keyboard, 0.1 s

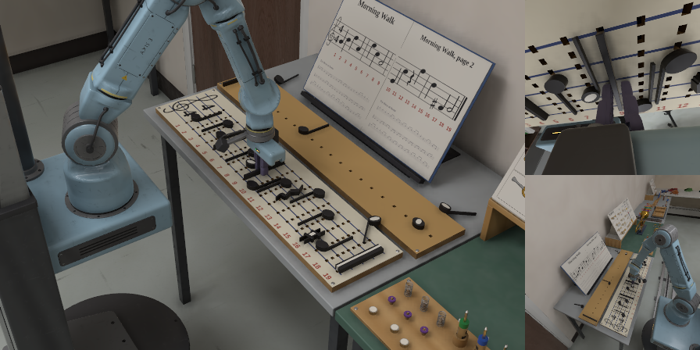R -13 1021 1359, 0 100 -1, 54 -1 -84, 12. Base. Camera 1038, 0 61 79, 100 1 0

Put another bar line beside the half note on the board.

> r11 w4 q1
